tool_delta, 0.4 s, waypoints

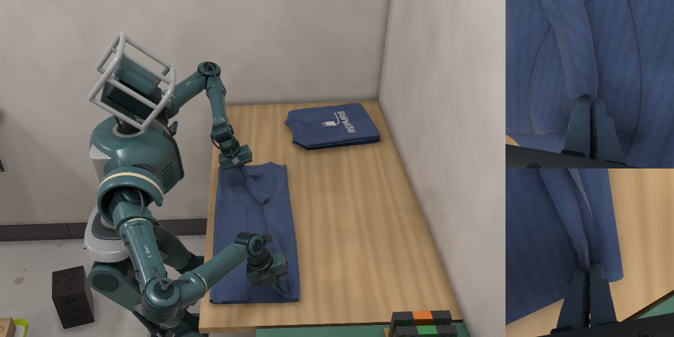R 43 1246 1082, 43 90 2, 90 -43 1, 3. L -67 1216 1574, 34 94 1, -94 34 -2, 3. Base. Camera 2079, -2 60 80, 100 3 0

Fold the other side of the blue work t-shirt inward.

R500496503493500500497 L500526520503500500498 B500500500
